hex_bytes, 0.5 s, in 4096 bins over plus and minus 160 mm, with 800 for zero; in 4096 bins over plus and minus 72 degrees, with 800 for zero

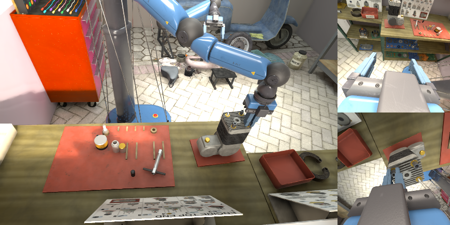R 359 567 510, 0 100 0, -100 0 4, 12. L 300 526 1114, -3 54 -84, -100 0 4, 94. Base. Camera 803, 6 72 69, 100 -8 0

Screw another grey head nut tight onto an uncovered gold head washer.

8007FF7FA7FE7FEE71FFF800800800800800800000800800800
